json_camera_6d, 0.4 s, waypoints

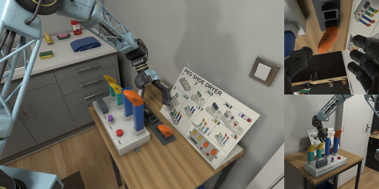R 70 50 842, 37 91 17, 90 -40 18, 73, tips 0 -49 176, 30 47 178, 0 47 178, -30 46 178. Base. Camera 753, -3 -77 -64
{"arm": {"position": [0.070, 0.050, 0.842], "rotation": [-0.227, -0.086, 0.970, 0.901, -0.395, 0.176], "gripper": 0.073, "thumb": [0.000, -0.049, 0.176], "index": [0.030, 0.047, 0.178], "middle": [0.000, 0.047, 0.178], "ring": [-0.030, 0.046, 0.178]}, "base": [0.000, 0.000, 0.000]}

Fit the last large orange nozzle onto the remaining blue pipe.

{"arm": {"position": [0.125, 0.184, 0.872], "rotation": [-0.224, -0.086, 0.971, 0.903, -0.394, 0.174], "gripper": 0.072, "thumb": [0.000, -0.049, 0.176], "index": [0.030, 0.047, 0.178], "middle": [0.000, 0.047, 0.178], "ring": [-0.030, 0.046, 0.179]}, "base": [0.000, 0.000, 0.000]}
